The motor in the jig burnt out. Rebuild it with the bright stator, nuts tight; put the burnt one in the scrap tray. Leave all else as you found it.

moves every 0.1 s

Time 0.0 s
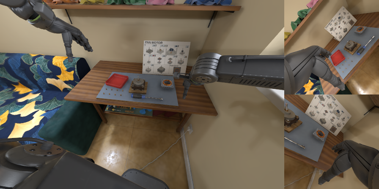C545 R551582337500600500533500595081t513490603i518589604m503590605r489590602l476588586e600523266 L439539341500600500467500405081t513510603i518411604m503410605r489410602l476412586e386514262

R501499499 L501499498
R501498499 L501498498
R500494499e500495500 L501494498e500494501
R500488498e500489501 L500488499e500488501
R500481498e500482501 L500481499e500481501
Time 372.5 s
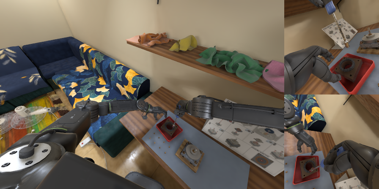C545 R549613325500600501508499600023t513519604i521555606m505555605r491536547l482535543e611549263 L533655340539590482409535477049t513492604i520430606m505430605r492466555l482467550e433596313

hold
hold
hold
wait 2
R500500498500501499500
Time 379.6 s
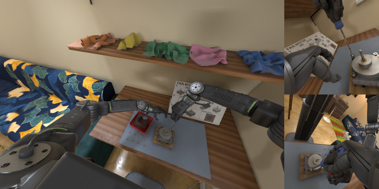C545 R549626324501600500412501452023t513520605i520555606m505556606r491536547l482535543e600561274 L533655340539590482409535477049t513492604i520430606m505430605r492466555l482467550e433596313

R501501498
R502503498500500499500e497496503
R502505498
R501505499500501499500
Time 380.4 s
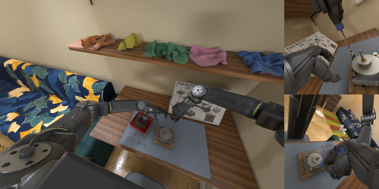C545 R549628324502600500403502475023t513520605i521555606m506555606r491536547l482535543e602560272 L533655340539590482409535477049t513492604i520430606m505430605r492466555l482467550e434596313

R501502501500570500500e530480470
R501501501501573501500
R500501500502561502500e509461487
R500500499502545502500m500496499
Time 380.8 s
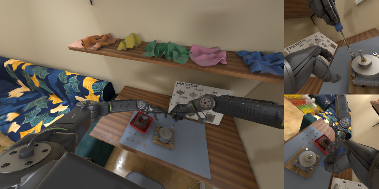C545 R550628325502600499412503547022t513521605i521555606m506556606r491536547l482535543e610551264 L533655341539590482409535477049t513492604i520430606m505430605r492466555l482467550e433596314

R499500499501533502500
R500501499500527501500
R500501498500524501500e478462513
R500501497500523501500
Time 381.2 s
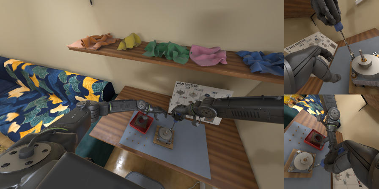C545 R550628325501600499431502572022t513520605i521555606m506555606r491536547l482535543e605537267 L533655340539590482409535477049t513492604i520430606m505430605r492466555l482467550e434596314

R499501497500526501500
R500501498500542500500e521544487
R503500500501557500500
R505499502502561500500
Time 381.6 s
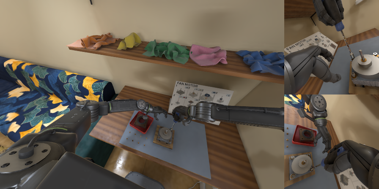C545 R550627325500600497470503595022t513521605i521555606m506555606r491536547l482535543e609545264 L533654340539590482409535477049t513492604i520430606m505430605r492466555l482467550e433596314

R504499503503553500500
R501497502502531500500
R499495500502509500500t500511497e498501503
R499495499501490499500
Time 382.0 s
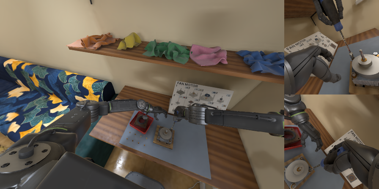C545 R550627325499600499502501600023t513520605i521555606m506555606r491536547l482535543e609553264 L533655340539590482409535477049t513492604i520430606m505430605r492466555l482467550e433596313

R499495498500475499500
R499498497499456499500e504478492
R498499496499443500500
R499498498500445501500
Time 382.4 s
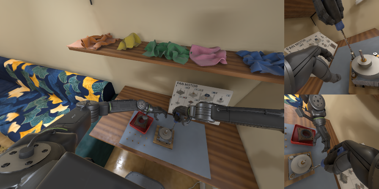C545 R549627324501600497455504589023t512520604i521555606m506555606r491536547l482535543e610546263 L533655340539590482409535477049t513492604i520430606m505430605r492466555l482467550e433596314

R500496501501455502500e484464510
R500495503502464501500e497496503
R499496502502467501500e510529495
R499498499501462501500
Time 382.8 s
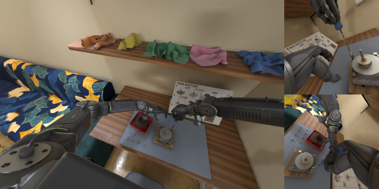C545 R550627325502600498422503563023t512520604i521555606m506555606r491536547l482535543e608542264 L533655340539590482409535477049t513492604i520430606m505430605r492466555l482467550e434596313

R500499497500450501500
R500499496500438501500t503511497i499492498m499496498
R499499496500429501500e480538524
R497498497499429502500e470525532
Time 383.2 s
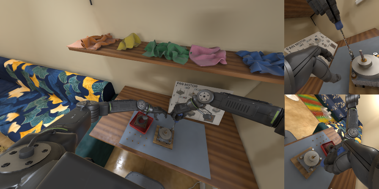C545 R550627324503600499400503501022t513520604i521555606m505555605r491536547l482535543e608558265 L533655340539590482409535477049t513492604i520430606m505430605r492466555l482467550e433596313

R497498497499439502500
R497498497499454501500e471504528
R499498498500473500500
hold
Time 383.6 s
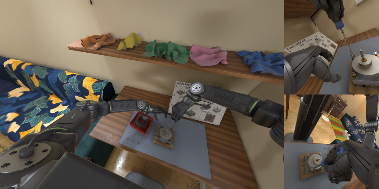C545 R549627323501600500412501453022t514520604i521555606m505555605r491536547l482535543e600560273 L533655340539590482409535477049t513492604i520430606m505430605r492466555l482467550e433596313

hold
hold
hold
R500501499
R500503499
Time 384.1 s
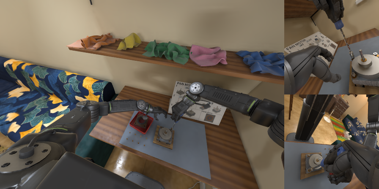C545 R549627324502600500412501452022t514520604i521555606m505555605r491536547l482535543e599560274 L533655340539590482409535477049t513492604i520430606m505430605r492466555l482467550e433596313

R501504498t500511498i498492498m500497499
R500504498500501499500
R500503499500508499500
R500502499500518500500
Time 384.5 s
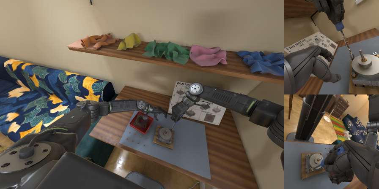C545 R550628324502600500411502454022t513520604i520555606m505555605r491536547l482535543e599561274 L533655340539590482409535477049t513492604i520430606m505430605r492466555l482467550e433596313

R500501500501538500500e521496481
R501501500501557500500
R501501501501570500500e529477469 Le501502500
R501501501501573501500
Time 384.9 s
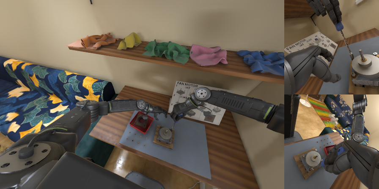C545 R550627324504600499400504504022t512520604i520555606m505555605r491536547l482535543e607557267 L533654340539590482409535477049t513492604i520430606m505430605r492466555l482467550e433596314

R500501500501561502500e508460488
R499500499501544502500
R499500499501531502500
R500501500501525501500
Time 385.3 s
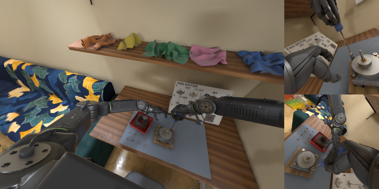C545 R550628325502600498419503559022t512520604i520555606m505555605r491536547l482535543e609544265 L533655340539590482409535477049t513492604i520430606m505430605r492466555l482467550e433596314

R500501499501523500500e472455517
R500501497500522500500
R499501497499523501500
R500502497499536500500
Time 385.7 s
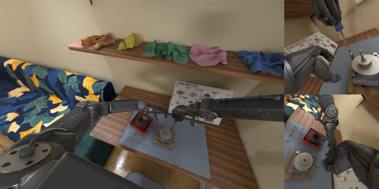C545 R550628325501600498436502577022t512520604i520555606m505555605r491536547l482535543e604535267 L533655340539590482409535477049t513492604i520430606m505430605r492466555l482467550e434596313

R503501500500554500500e524555486
R505500501502561500500
R505499502503558500500t504510498
R502498501503537500500
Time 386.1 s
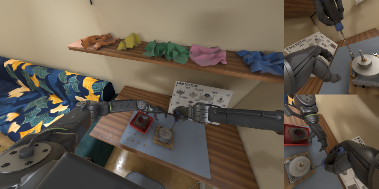C545 R550628325499600497489503599022t512521604i520555606m505555605r491536547l482535543e609550264 L533655340539590482409535477049t513492604i520430606m505430605r492466555l482467550e433596314

R500495501502515500500
R499495500501495499500e502494498
R499495499500480500500e503488495
R499497497499462500500e503478493
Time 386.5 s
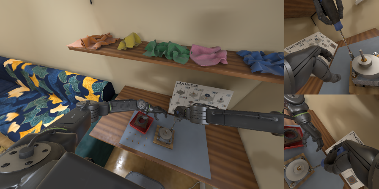C545 R550627325499600498495502600022t514520604i520555606m505555605r491536547l482535543e610551264 L533655340539590482409535477049t513492604i520430606m505430605r492466555l482467550e433596313

R498499496499445500500
R498498497500444500500t500511498
R499496500501452501500e482461511
R500495503502463501500e492486506
